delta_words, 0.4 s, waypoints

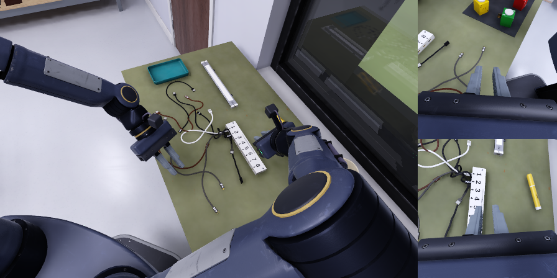R 180 583 383, -17 78 60, 82 -23 53, 17. L -74 566 268, 58 66 -48, -64 -1 -77, 18. Camera 702, 2 84 54, 100 -3 0

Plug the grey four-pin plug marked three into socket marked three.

R right 36 up 23 near 32 tipaway 6 cw 27 tipleft 11 L right 67 down 63 near 33 tipaway 1 cw 9 tipleft 1
